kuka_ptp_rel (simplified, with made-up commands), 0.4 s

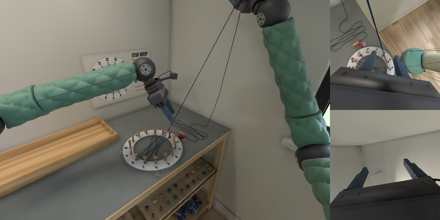R joints 65 37 -15 105 31 -30 -65, 859 -348 702, 77 27 58, 55 19 -82, 100. L joints 90 29 -78 104 106 -74 153, 713 -92 228, -10 -49 -87, -98 20 0, 50. Torso joints 562. Base. Head -6 28. Camera 155 -11 550, 88 -9 -47, -10 -100 0

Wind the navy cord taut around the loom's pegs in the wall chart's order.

R: PTP_REL {A1 1.31, A2 0.56, A3 -0.67, A4 -0.97, A5 0.81, A6 0.16, A7 -0.02}
R: GRIP(99.7)
L: PTP_REL {A1 5.75, A2 -7.08, A3 2.69, A4 -9.44, A5 4.13, A6 -4.85, A7 -0.53}
